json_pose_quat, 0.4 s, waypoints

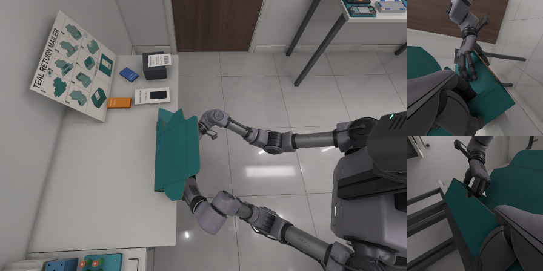R 698 -18 782, 55 59 -59, -6 73 68, 96, tips 16 -8 124, 26 106 124, 5 107 125, -16 106 122, -39 101 104. L 642 140 839, 67 16 -73, -32 94 -9, 16, tips 14 -31 123, 22 -62 124, 5 -63 123, -12 -44 57, -27 -38 53. Base. Camera 528 241 1667, 9 -39 -91, -95 -30 3
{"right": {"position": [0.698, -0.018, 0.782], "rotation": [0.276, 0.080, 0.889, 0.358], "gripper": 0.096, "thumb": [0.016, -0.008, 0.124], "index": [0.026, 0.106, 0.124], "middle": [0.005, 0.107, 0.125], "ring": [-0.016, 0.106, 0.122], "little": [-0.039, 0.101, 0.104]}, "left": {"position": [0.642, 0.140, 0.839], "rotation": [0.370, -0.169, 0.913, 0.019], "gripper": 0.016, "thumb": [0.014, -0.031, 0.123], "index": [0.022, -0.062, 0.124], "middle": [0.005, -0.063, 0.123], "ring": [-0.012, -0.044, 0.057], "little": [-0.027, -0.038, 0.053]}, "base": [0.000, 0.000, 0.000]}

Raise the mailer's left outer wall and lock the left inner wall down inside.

{"right": {"position": [0.704, -0.013, 0.768], "rotation": [0.262, 0.079, 0.891, 0.363], "gripper": 0.084, "thumb": [0.015, -0.008, 0.124], "middle": [0.004, 0.090, 0.126], "ring": [-0.016, 0.106, 0.121], "little": [-0.040, 0.102, 0.103]}, "left": {"position": [0.640, 0.143, 0.841], "rotation": [0.372, -0.157, 0.915, -0.013], "gripper": 0.001, "thumb": [0.021, -0.072, 0.101], "index": [0.021, -0.044, 0.117], "middle": [0.005, -0.048, 0.117], "ring": [-0.012, -0.043, 0.057], "little": [-0.027, -0.039, 0.051]}}
